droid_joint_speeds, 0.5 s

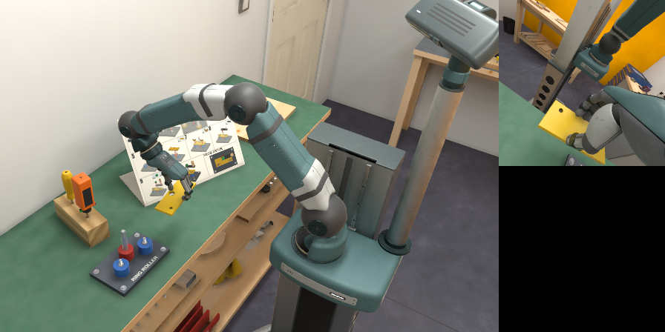R joints 82 36 86 96 -168, 97 -428 193, -12 1 -99, 2 100 1, 39, tips 15 20 124, 23 71 125, 4 76 125. Torso joints 670. Base. Camera 937 244 1133, -70 -37 -62, -51 86 7

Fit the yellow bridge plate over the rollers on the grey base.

[0.00, 0.00, 0.00, 0.00, 0.00, 0.75, 0.000, 0.000, 0.000, 0.000, 0.000, 0.000, 0.000, 0.000, 0.000, 0.000, 0.263, 0.000, 0.003]
